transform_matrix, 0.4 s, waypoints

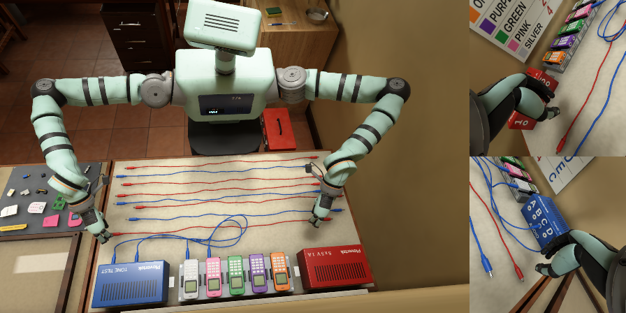R 498 -393 94, 2 -1 -100, 93 36 1, 19, tips 13 24 104, 20 55 106, 6 55 105. L 498 263 95, 2 1 -100, -94 35 -1, 18, tips 13 -24 104, 20 -55 105, 5 -55 105. Base. Camera 725 -45 892, -51 7 -86, 8 100 4
right matrix: -0.356 0.934 0.018 0.498 0.934 0.357 -0.012 -0.393 -0.018 0.012 -1.000 0.094; gripper: 0.019; thumb: 0.013 0.024 0.104; index: 0.020 0.055 0.106; middle: 0.006 0.055 0.105
left matrix: -0.354 -0.935 0.017 0.498 -0.935 0.354 0.010 0.263 -0.016 -0.012 -1.000 0.095; gripper: 0.018; thumb: 0.013 -0.024 0.104; index: 0.020 -0.055 0.105; middle: 0.005 -0.055 0.105
base: 0.000 0.000 0.000

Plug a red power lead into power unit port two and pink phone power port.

right matrix: -0.041 0.999 0.000 0.488 0.999 0.041 0.000 -0.396 0.000 0.000 -1.000 0.083; thumb: 0.012 0.023 0.104; index: 0.020 0.055 0.105; middle: 0.005 0.055 0.105
left matrix: -0.034 -0.999 -0.005 0.488 -0.999 0.034 0.000 0.336 0.000 0.005 -1.000 0.084
